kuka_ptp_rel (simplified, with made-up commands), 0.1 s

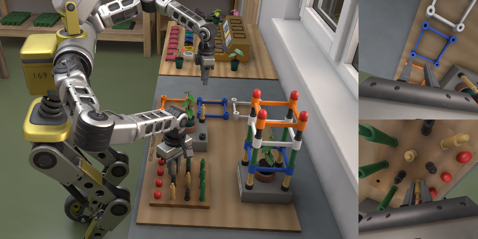R joints 100 77 -119 118 -97 72 -83, 353 -341 47, 0 1 -100, -83 -56 -1, 14. L joints 110 15 -123 70 -61 72 -136, 539 101 141, 0 0 -100, 0 -100 0, 30. Torso joints 326. Base. Camera 221 -1229 854, 13 82 -56, 99 -14 3

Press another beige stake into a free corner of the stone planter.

R: GRIP(0.0)
